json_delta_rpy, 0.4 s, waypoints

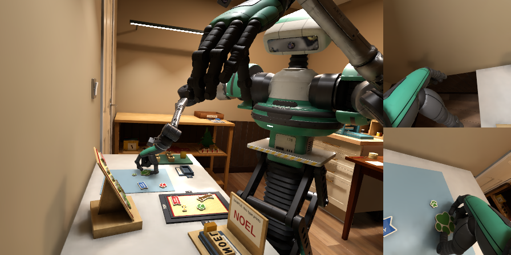R 358 -431 5, 0 0 -100, 27 -96 0, 26, tips 16 18 108, 16 75 108, 6 43 71, -10 40 62, -21 39 56. L 632 150 379, 0 -1 -100, -100 0 0, 96, tips 15 12 123, 21 -106 124, 4 -106 125, -13 -107 122, -28 -104 102. Base. Camera 897 356 382, -70 -70 -17, -71 70 8

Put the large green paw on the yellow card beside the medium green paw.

{"right": {"position": {"x": 5.7, "y": 21.8, "z": 17.1}, "rotation": {"roll": 0.0, "pitch": -0.1, "yaw": 10.0}, "grip": 0.12, "thumb": {"thumb_x": 0.1, "thumb_y": 6.6, "thumb_z": -2.3}, "index": {"index_x": 0.8, "index_y": -6.3, "index_z": -1.8}, "middle": {"middle_x": 0.0, "middle_y": 0.0, "middle_z": -5.0}, "ring": {"ring_x": 0.0, "ring_y": 0.0, "ring_z": -3.5}, "little": {"little_x": -0.2, "little_y": 1.1, "little_z": -3.2}}, "left": {"position": {"x": 0.0, "y": 0.1, "z": 0.0}}, "base": {"forward": 0.0, "left": 0.1, "turn_left": 0.0}}
